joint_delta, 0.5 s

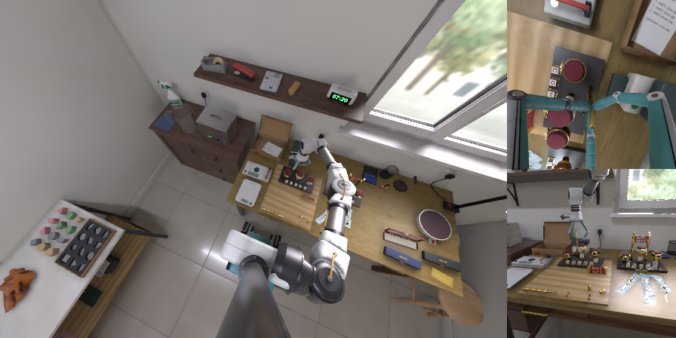R joints 74 12 -100 38 -90 69 -138, 668 -64 121, 1 1 -100, 97 -25 1, 2, tips 0 -8 163, 7 4 165, -6 2 164. Torso joints 507. Base. Camera 24 17 1260, 39 17 -90, 38 -92 0

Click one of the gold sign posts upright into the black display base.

R518515498537498517521498t500500503i497498501m502501501 B500500500
